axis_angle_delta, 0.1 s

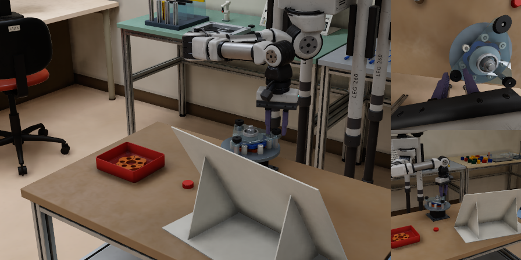R 617 101 919, 0 0 -100, 32 -95 0, 33. Base. Camera 2000 778 1591, -75 -52 -40, -56 83 -1

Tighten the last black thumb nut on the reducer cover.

rotation: 0.00 0.00 1.00 30.0; gripper: 0.0
base: 0.0 0.0 0.0
